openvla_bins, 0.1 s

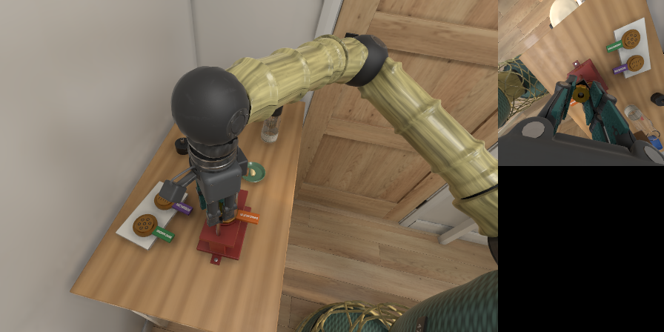R -61 76 460, -8 62 78, -45 -72 53, 26. Camera 628, 7 -62 -78

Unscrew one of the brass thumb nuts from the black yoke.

128 129 129 128 128 128 0
